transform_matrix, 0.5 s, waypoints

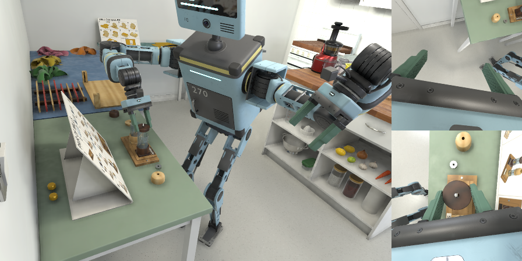R 473 -69 149, 8 48 -87, 99 -17 0, 51. L 497 527 389, 33 -39 -86, -76 -65 0, 110. Base. Camera 1127 622 678, -73 -48 -49, -60 80 11
right matrix: 0.149 0.986 0.081 0.473 0.860 -0.169 0.482 -0.069 0.489 -0.002 -0.872 0.149; gripper: 0.051
left matrix: 0.558 -0.763 0.326 0.497 -0.656 -0.647 -0.389 0.527 0.508 0.003 -0.861 0.389; gripper: 0.110
base: 0.000 0.000 0.000

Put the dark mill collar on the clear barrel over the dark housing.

right matrix: 0.149 0.985 0.082 0.474 0.860 -0.170 0.482 -0.070 0.488 -0.002 -0.873 0.127; gripper: 0.041
